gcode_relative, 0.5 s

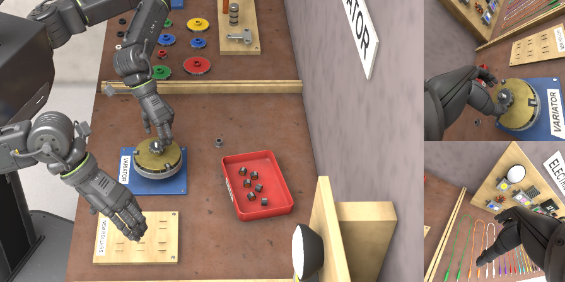R 561 -307 342, 0 0 -100, 100 0 0, 81, tips 13 -10 103, 18 89 104, 3 90 105, -11 90 102, -24 88 86. L 423 104 127, 0 0 -100, -90 43 0, 50, tips 13 -8 105, 21 -70 105, 6 -70 105, -8 -34 51, -18 -32 47. Base. Camera 979 -905 1235, -27 66 -70, 92 39 1

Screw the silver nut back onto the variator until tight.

T2 G91 G1 X0.3 Y0.5 Z2.4 A0.0 B0.0 C0.0 S50.2
T2 M100 (index) -1.0 -0.4 0.0
T2 M100 (ring) 0.1 -0.2 3.1
